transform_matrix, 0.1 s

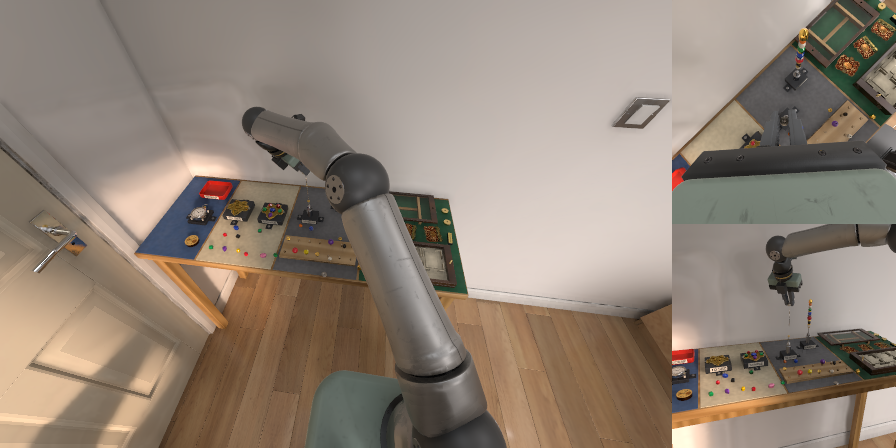R 655 361 236, 39 -33 -86, -64 -77 0, 12. Camera 10 161 743, 65 10 -76, 15 -99 0
matrix: 0.661 -0.643 0.387 0.655 -0.553 -0.766 -0.328 0.361 0.508 0.003 -0.862 0.236; gripper: 0.012

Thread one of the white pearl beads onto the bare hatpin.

matrix: 0.661 -0.643 0.388 0.660 -0.553 -0.766 -0.328 0.357 0.508 0.002 -0.862 0.233; gripper: 0.010
